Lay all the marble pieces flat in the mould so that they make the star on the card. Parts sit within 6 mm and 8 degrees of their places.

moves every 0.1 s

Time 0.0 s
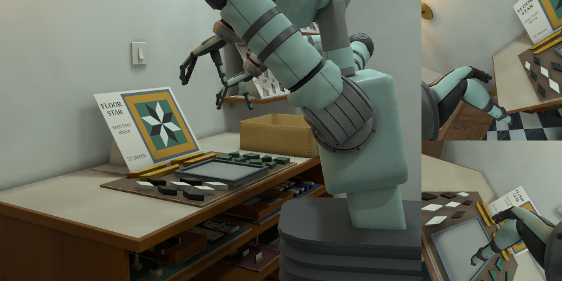C510 R518542646500600500402500519080t513490603i518589604m503590605e615497652 L496517570500600500598500482080t513510603i518411604m503410605e507468491

R501498499 L501499499
R501495499e500492498 L502495499e504495500
R502488498500500501500e501477493 L503488498e511483499
R503480498e501464492 L503480497501500501500e516473499
R504474498e500460494 L504474497e517470499
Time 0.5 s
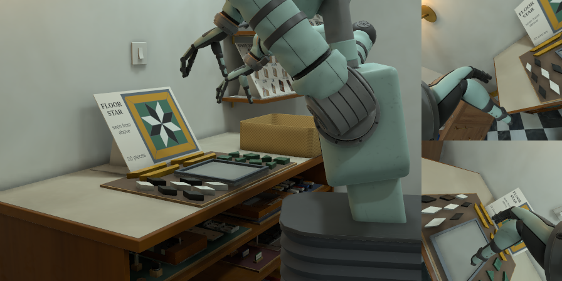C510 R519536646499600500402499519080t513490603i518589604m503590605e616488649 L497511570499600500598501482080t513510603i518411604m503410605e512461491

R503471498e498463496 L503471498e515471500
R500474499e497468499 L500474499500500500500e511475501
R499478500e497472501 L498479500e509478502
R499481500e498474501 L499481500e507479502
R499480499e498475501 L500481499e507479501
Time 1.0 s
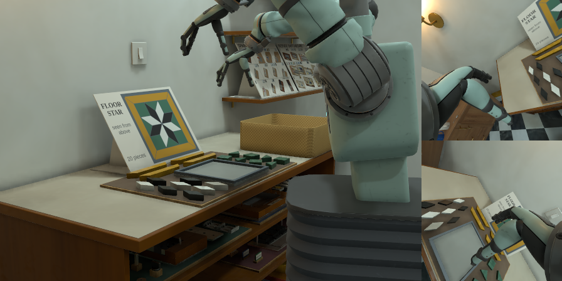C510 R519523646499600500402499519080t513490603i518589604m503590605e615470648 L497498570500600500598500482080t513510603i518411604m503410605e519447491

R501480498e497475501 L500481498e506479501
R501484498e496475502 L500484498500500500500e504480502
R500492499500500500500e495481502 L499492498e502486503
Re496492500 Le501496502
hold
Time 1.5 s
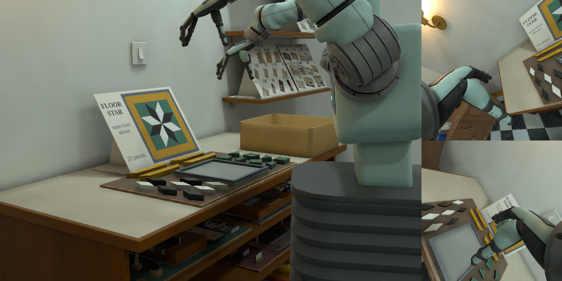C510 R519519646500600500402500518080t513490603i518589604m503590605e613459649 L496494570500600500598500482080t513510603i518411604m503410605e521438491

hold
hold
hold
B501497497
B503488491
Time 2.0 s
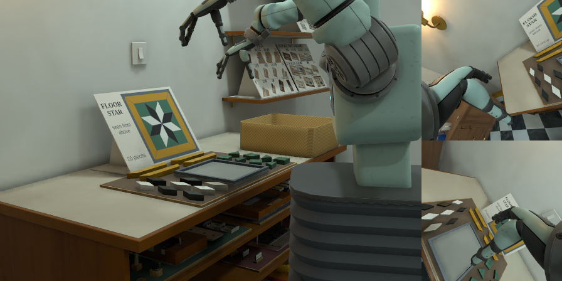C510 R519518647499600500402499519080t513490603i518589604m503590605e614459649 L496493571500600500598500481080t513510603i518411604m503410605e521439492

B506477482
R500501505 B509467473
B512457466
B514449460
B515443455
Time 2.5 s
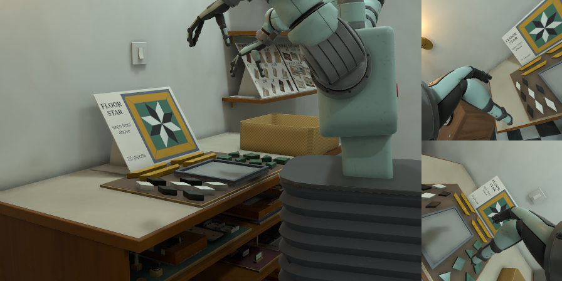C510 R532518679500600500405500531080t513490603i518589604m503590605e625460666 L500494607500600500595500469080t513510603i518411604m503410605e516439521

L503498499500500500500 B515439452
B515439452
B515440452
B514443455
B513449460
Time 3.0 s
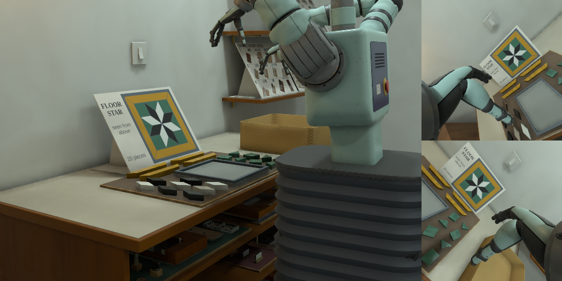C510 R560519721499600500412499548080t513490603i518589604m503590605e649459691 L515494656500600500588500452080t513510603i518411604m503410605e514438568

B511457466
L499498495 B509466473
B507476481
B504488490
hold
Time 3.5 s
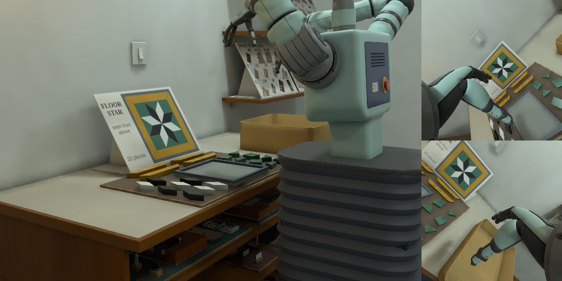C510 R573519738499600500416499554080t513490603i518589604m503590605e662459702 L524494676500600500584500446080t513510603i518411604m503410605e516438591

hold
hold
hold
hold
hold
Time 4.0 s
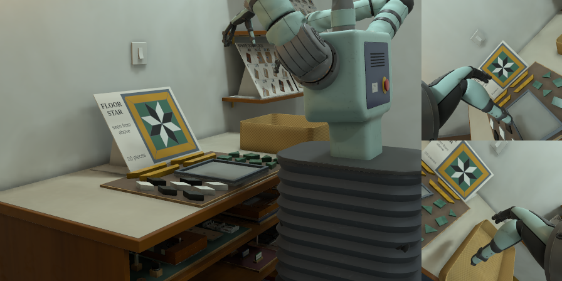C510 R573518737499600500416499554080t513490603i518589604m503590605e662460703 L524494675500600500584500446080t513510603i518411604m503410605e517439592

hold
Ri501500500m501500500
Ri502500500
Rm502500500 L500498497
hold
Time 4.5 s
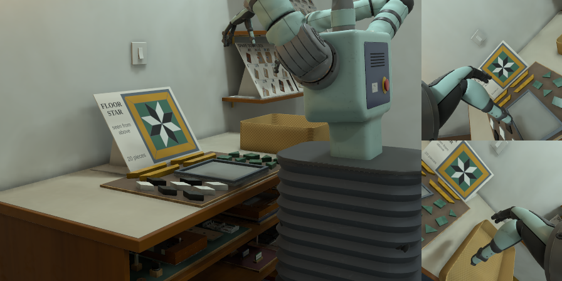C510 R573518736499600500416499554080t513490603i520589604m505590605e662460703 L523493674500600500584500446080t513510603i518411604m503410605e517439592

hold
hold
hold
hold
R498502497500498500500
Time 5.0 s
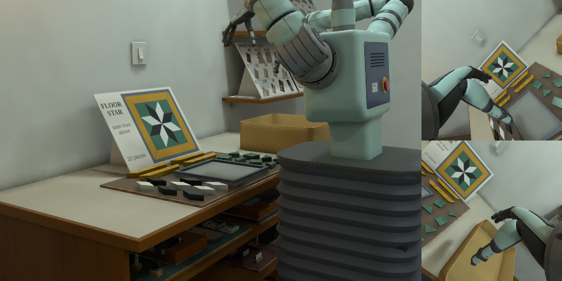C510 R573518737499600500416499554080t513490603i520589604m506590605e662460703 L524493674500600500584500446080t513510603i518411604m503410605e517439592

R493512497499495500500e497512516
R486524497498491500500e494524528
R477535493498486500500e488532537
R469542485498482500500e479540542
R462545474499478500500
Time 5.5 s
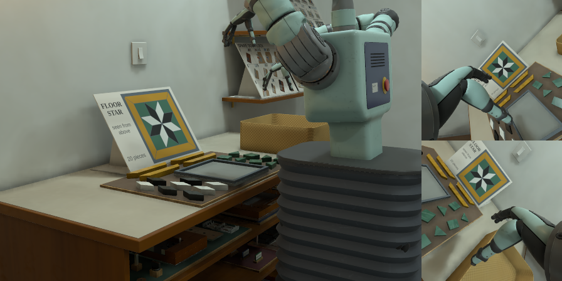C510 R560537732500600496405501531080t513490603i520589604m506590605e656474719 L524494675500600500584500446080t513510603i518411604m503410605e517439592

R458545464501476500500e462544540
R460541458502476501500e457539532
R465533457502477501500e457531523
R473525462502481501500e464526516
R483515474502487502500e475516508
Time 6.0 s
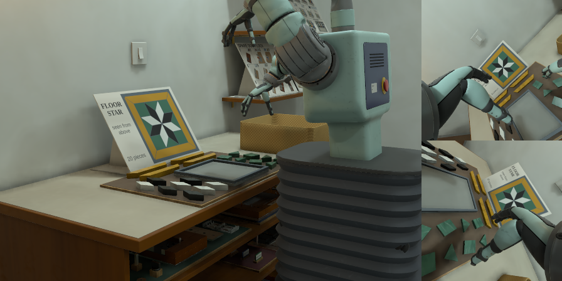C510 R541556712501600499400501491080t513490603i520589604m506590605e634494735 L523493674500600500584500446080t513510603i518411604m503410605e517439591

R493505486
hold
R501498498500500500500
hold
hold
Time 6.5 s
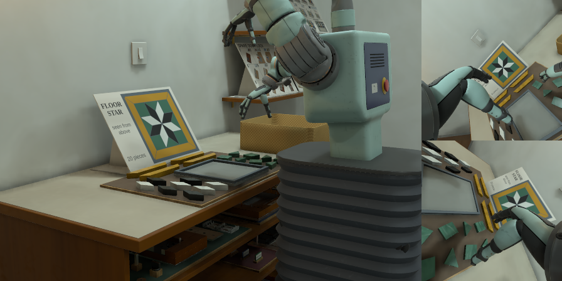C510 R541557710500600500401500488080t513490603i520589604m506590605e631495735 L524493674500600500584500446080t513510603i518411604m503410605e517439592

hold
R500498499
R500497498
hold
hold
hold
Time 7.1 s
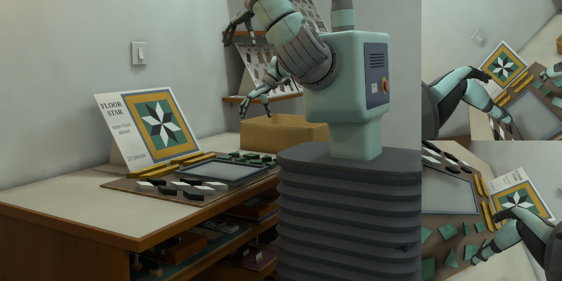C510 R540557710500600499401500488080t513490603i520589604m506590605e631495735 L524494674500600500584500446080t513510603i518411604m503410605e517439592

hold
Li501500500
Lm501500500
Li502500500m502500500
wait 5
R501499499501497500500t500505501i500492501m500494500 L499501499t500495501i500508501m500506500
R502500499501494500500t500511501i500486501m500489500 L498505500t500489501i500514501m500511500
R503502500500490500500t500512501i500487500m500488500 L496512503t500488501i500513500m500512500
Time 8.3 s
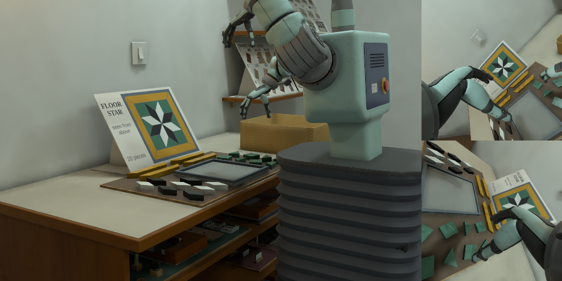C510 R541557710500600500401500483074t513495604i520580606m506584605e631495735 L523495675500600500584500446074t513505604i520420606m505416605e516439592

R504505501500485500500t500512500i500489500m500488500 L494519506t500488500i500511500m500512500
R505508502500478500500t500511500i500488500m500488500 L491527509t500489500i500512500m500512500
R506510503499471500500t500512500i500495500m500488500 L488534511t500488500i500505500m500512500
R508512504500465500500t500505500i500495500m500495500 L485541514t500495500i500505500m500505500
R509514504500459500500t500504500i500497500m500495500 L483548516t500496500i500504500m500505500
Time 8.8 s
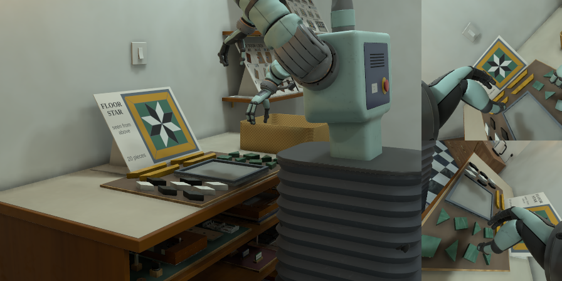C510 R544563712500600500420500440042t513512605i520567605m506566605e630499736 L517512681500600499584500446042t513488605i520433605m505434605e512448600

R510515505500455500500t500499500i501500500m500499500 L481554517t500497500
R510516505500452500500t500508499i500497500m500495499 L480558519t500501500i500501500m500501500
R511518505500449500500t500501500i500499500m500499500 L479560520t500493499i500504499m500504499
R512519506500448500500t500506499i500496499m500497499 L479562520t500498500i500501500m500501500
R511518506501449500500t500499500i500500499m500501500 L479561520t500495500i500502500m500503500
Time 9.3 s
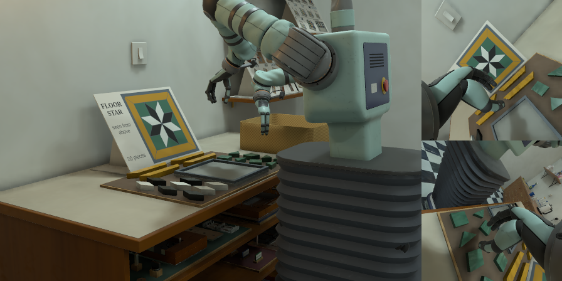C510 R550573716499600499499499400035t513516604i520563605m506563605e617511737 L506545693500600499584499446033t513484604i520439605m505438605e506470614

R511517506501450500500i500501500 L479559520t500501500i500498500m500499500
R511516505501453499500e470508496 L481555518m500499500
R509514505502457499500 L483551516
R508512504502463500500 L485545514
R508511504502468500500 L487538513
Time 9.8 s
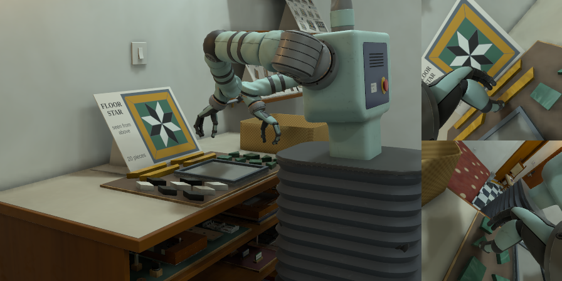C510 R555583719499600498574499433036t513515604i520564605m506564605e604517735 L496576703501600499584499446035t513485604i520437605m505437605e507498624

R506510503502474500500 L490532510
R504509502501481500500 L492527507
R503506500501488499500 L495520504
R502503499501493499500 L497512501
R501501499 L499505499
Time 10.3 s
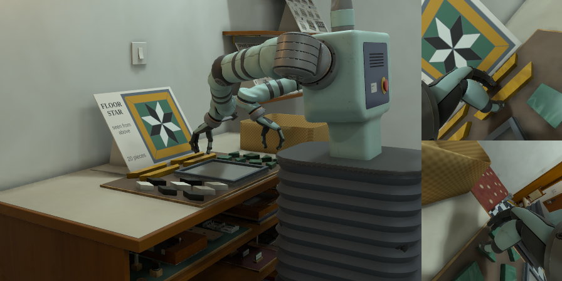C510 R557588721500600499592499460036t513515604i520564605m506564605e601520734 L492590707500600499584500446035t513485604i520437605m505437605e512513627

hold
hold
hold
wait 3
L500497497
L501496497
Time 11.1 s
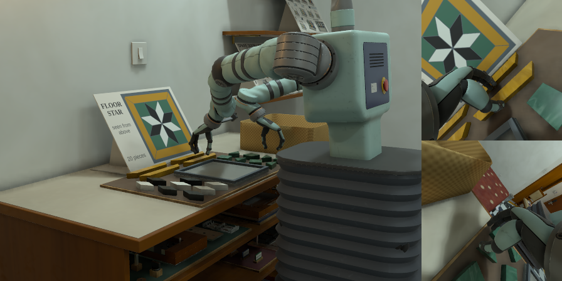C510 R557588721500600499592499461036t513515604i520564605m506564605e601520734 L491590707500600500584500446035t513485604i520437605m505437605e512513627

hold
hold
L500501498500501500500t500498500i500501500m500501500e501510498
L500505499t500497500e503515498
L500508498t501490499i500504500m500504499e504514499
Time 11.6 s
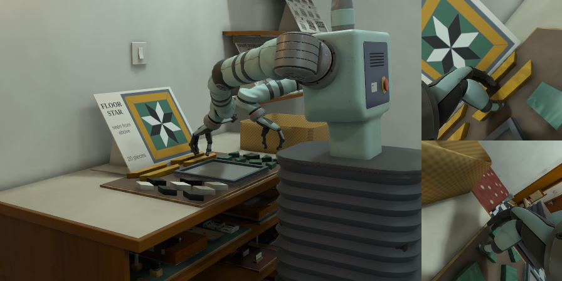C510 R557588721500600499592499461036t513515604i520564605m506564605e601520734 L491592707500600500584500445032t513483604i520438605m505438605e512516626

L501508498t500498500i500501500m500501500e505513500
L501506498t500502500e504512499
L500504498e504510499
L501502498e503508500
L501500498e503506499
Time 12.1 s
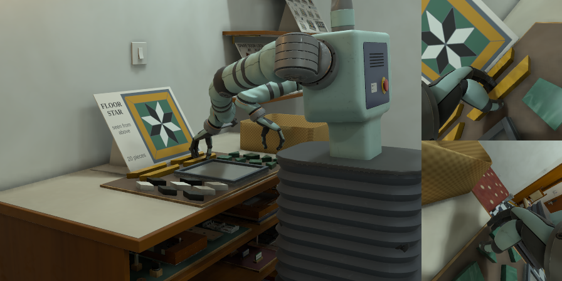C510 R557588721500600499592499461036t513515604i520564605m506564605e601520734 L492595707500600500584500445031t513483604i520438605m505439605e513521625

hold
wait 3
Lt500498500i500502500m500502500
Lt500496500i500504500m500504500
Lt500496500m500505500
Lt500496500i500504500m500505500
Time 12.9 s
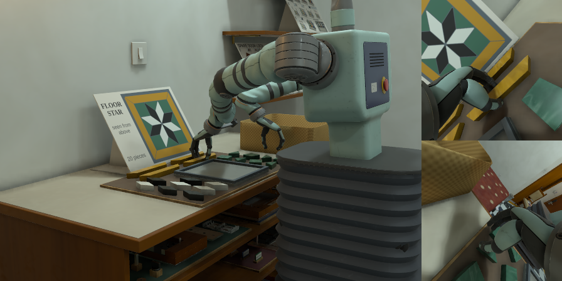C510 R557588721500600499592499461036t513515604i520564605m506564605e601520734 L491595707500600500584500445024t513479604i520442605m505443605e513521625

Lt500497500i500504500m500505500
Lt500501500i500504500m500499500
Lt500497499i500501500m500502499
Lt500491498i499503499m500505498
Lt501485496i499506498m500508497
Lt501485496
Lt501485496i499507498m499509497
L501494498
L501490498
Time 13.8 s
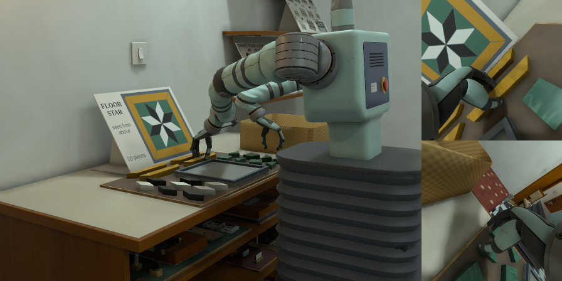C510 R557588721500600499592499461036t513515604i520564605m506564605e601520734 L492594707500600500584500445020t513477604i519444605m505444605e513521625

R499497496 L501483497500501500500m500508497e491496495
R497495494 L502478496500504500500
R495495490 L505478492501509500500
R493497486500500501500 L510482488500516500500
R491501485 L516489483500524499500
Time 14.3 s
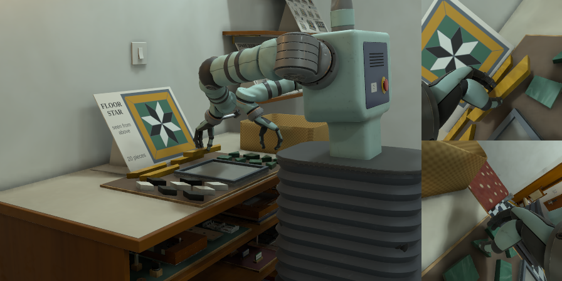C510 R554587716500600499592500461036t513515604i520564605m506564605e599520734 L495585704500600500572500430020t513477604i519444605m505444605e503515619

R492504485 L521495480500530499500
R494504488501500500500 L524498476500536500500
R496504492 L527498473500541499500e477492474
L528499471499543499500e482489478
L529499472499543499500e487487483
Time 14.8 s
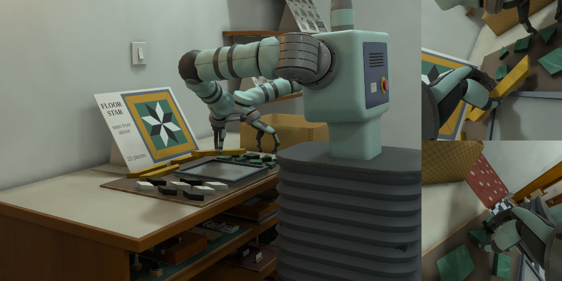C510 R551590712500600500592500461036t513515604i520564605m506564605e595522732 L509585691500600500506500400020t513477604i519444605m505444605e490510605

L528498473500541499500
L524498476500537499500
L520501480500531499500
L517503484500525499500
L511504488500516499500
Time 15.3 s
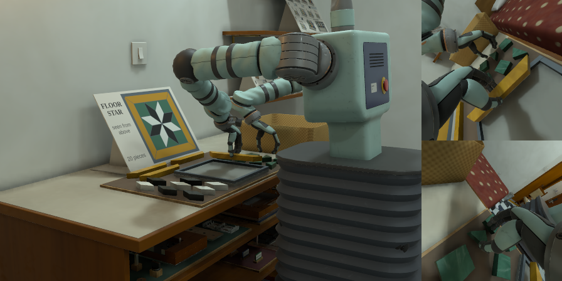C510 R552590712500600500592500461036t513515604i520564605m506564605e595522732 L520586680500600500450500414020t513477604i519444605m505444605e486509600

L506503493500509499500
L504501496
L502500498499501500500
L501498499
hold
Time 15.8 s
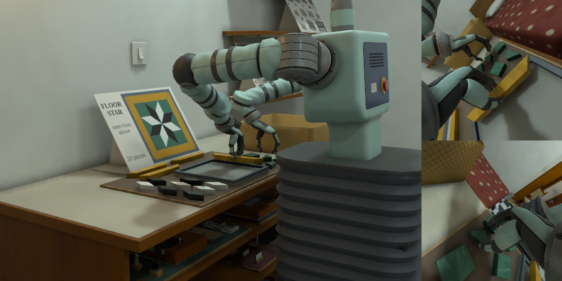C510 R552590712500600500592500461036t513515604i520564605m506564605e595522732 L521588680501600499445500416020t513477604i519444605m505444605e486512599

hold
hold
R501502498t500502500 L500499499501501501500
R502506498t500507500i500497500m500497500 L500501499
R502508498t500502500i500499500m500499500 L500503499501501501500
R501508498t500507499i500496500m500496500 L501504499
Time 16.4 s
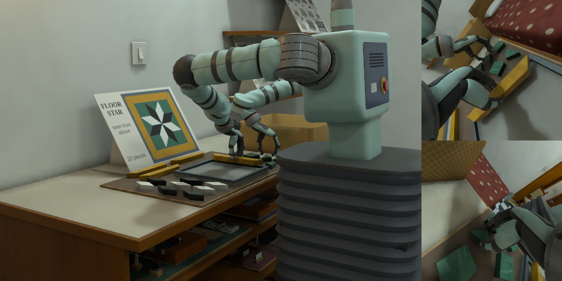C510 R552592712500600500592500461030t513519604i520562605m505562605e595524732 L521589680499600500444500417020t513477604i519444605m505444605e486513599

R500506499t500498500i500499500m500500501 L501504499
R501504499 L501504498
R501502498m500501500 L502503500
R500500498 L502501501
R500500499 L502500501
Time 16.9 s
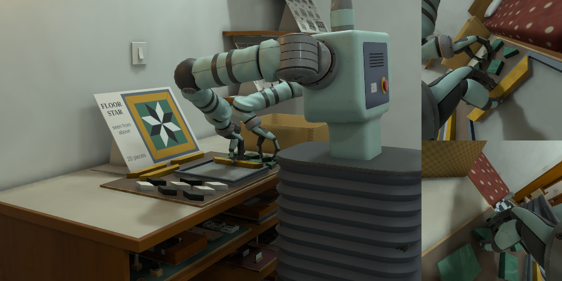C510 R552595712500600500592500461031t513517604i520561605m506561605e595526731 L521592680499600500444500417020t513477604i519444605m505444605e487515600

hold
L501498500
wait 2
Rt500503500i500498500m500498500 L501499499t501488497i500505499m500506498
Rt500505500i500495500m500496500 Lt500496499i500502499m500502499
Rm500495500 Lt500501500i500499500m500499500
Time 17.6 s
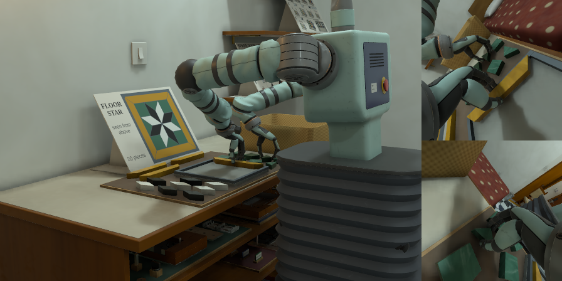C510 R552595712500600500592500461028t513519604i520559605m506561605e595526731 L521592681499600501444500417021t513478604i520444605m506444605e487516600

Rt500504500i500495500m500495500 Lt500501500i500498500m500498500
Rt500499500i500500501m500495500 Lt500501500i500498500m500498500
Rt500501500i500499500m499500500 Lt500502500i500497500m500497500
Rt500505499i499498499m500499499 Lt500505500i500494500m500493500
Rt501508498i499496499m500498499 Lt500505500i500493500m500494500
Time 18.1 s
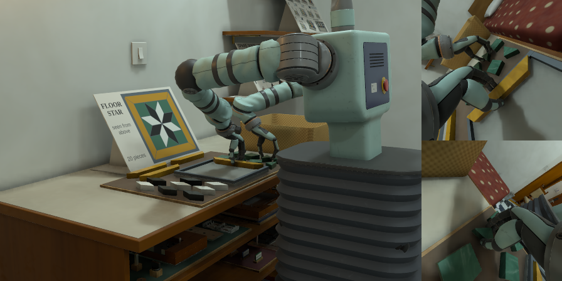C510 R552595712500600500592500461023t513521604i520557605m505557605e595526731 L522592681499600501444500417031t513483604i520439605m506439605e487516600

Lt500503500i500493500
Rt500507498i500496499m500497499 Li500496501m500497501
Rt500507499m500496499 L499498498i500501501
R501495498 L496495497500497500500
R500490498500501500500 L490491495500492500500m499500500
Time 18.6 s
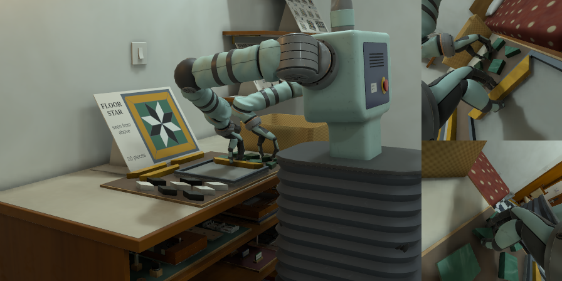C510 R552594712500600500592500460021t513522604i520556605m505556605e595526731 L520591680499600500447500415036t513485604i520436606m506435606e487515600

R498484497500504500500t501508498 L478488491500483500500m500501500
R496480493500508500500 L467486487500475500500
R489481486500516500500 L456490482500467500500
R482485479500526500500 L447495479500460499500
R476490472500536500500t501509498i499495499m500496499 L441497478500455499500
